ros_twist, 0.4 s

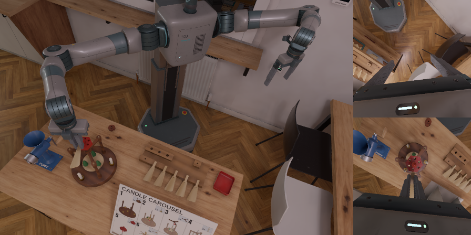R 441 -699 309, 0 0 -100, 39 92 0, 11. L 500 316 406, 0 0 -100, 0 100 0, 128. Base. Camera 1006 -607 1185, -50 33 -80, 44 89 10

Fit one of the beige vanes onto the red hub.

right_twist: {linear: {x: 0.000, y: 0.000, z: -0.013}, angular: {x: -0.01, y: 0.01, z: 0.00}}
right_gripper: {position: 0.008}
left_twist: {linear: {x: 0.000, y: 0.000, z: 0.000}, angular: {x: 0.00, y: 0.00, z: 0.00}}
left_gripper: {position: 0.128}
cmd_vel: {linear: {x: 0.000, y: 0.000}, angular: {z: 0.000}}
